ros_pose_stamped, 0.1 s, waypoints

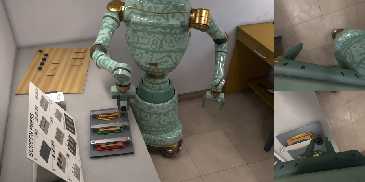R 586 -66 861, 1 0 -100, -28 96 -1, 33. L 83 406 527, 1 0 -100, 0 -100 0, 110. Base. Camera 1544 232 1744, -77 -18 -61, -23 97 0
right_pose: {position: {x: 0.5855, y: -0.0658, z: 0.8615}, orientation: {x: -0.140, y: 0.990, z: -0.002, w: 0.003}}
right_gripper: {position: 0.0325}
left_pose: {position: {x: 0.0832, y: 0.4065, z: 0.5273}, orientation: {x: -1.000, y: 0.001, z: -0.004, w: 0.001}}
left_gripper: {position: 0.1100}
base: {forward: 0.0000, left: 0.0000, turn_left: 0.000}

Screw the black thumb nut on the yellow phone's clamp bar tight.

right_pose: {position: {x: 0.5849, y: -0.0666, z: 0.8615}, orientation: {x: -0.459, y: 0.889, z: 0.000, w: 0.003}}
left_pose: {position: {x: 0.0831, y: 0.4064, z: 0.5278}, orientation: {x: -1.000, y: 0.000, z: 0.000, w: 0.000}}
